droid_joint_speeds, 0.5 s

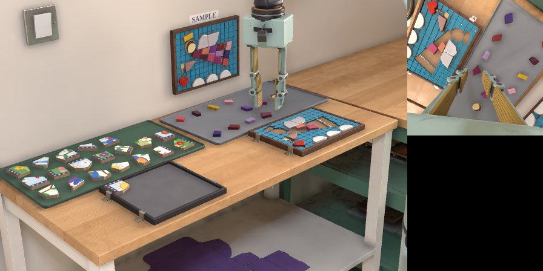R joints 5 28 116 0 37 -119, 676 -55 55, -2 0 -100, 91 42 -2, 47. Torso joints 28. Camera -598 1236 723, 71 -58 -39, -64 -76 -2

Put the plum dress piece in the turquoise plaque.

[0.00, 0.02, -0.01, 0.00, -0.01, -0.02, 0.73, 0.000]
